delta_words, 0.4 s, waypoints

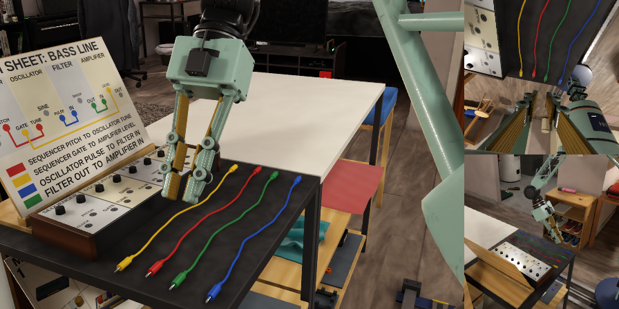R -85 328 637, -24 80 -55, 93 1 -38, 25. Camera 1298, -1 40 92, 100 2 0

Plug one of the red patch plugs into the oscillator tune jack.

R left 41 down 91 near 2 tipnear 12 cw 7 tipleft 5
